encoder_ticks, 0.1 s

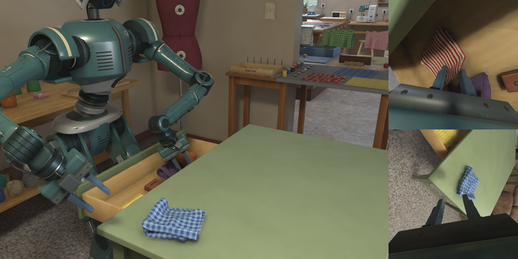R joints 58 72 -62 63 121 -73 8, 502 -480 911, 30 55 -78, 35 69 63, 43. L joints 57 15 -104 99 -141 97 53, 365 71 724, 28 34 -90, -58 -68 -44, 31. Torso joints 389. Base. Camera 1108 -981 1362, -52 78 -35, 84 55 -2
2707,2866,1341,2764,3430,1212,2143,43,2702,2213,869,3172,444,3155,2655,31,389,0,0,2048

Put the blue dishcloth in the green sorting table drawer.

2706,2866,1341,2763,3430,1213,2142,43,2745,2197,850,3203,491,3172,2692,31,389,0,0,2048
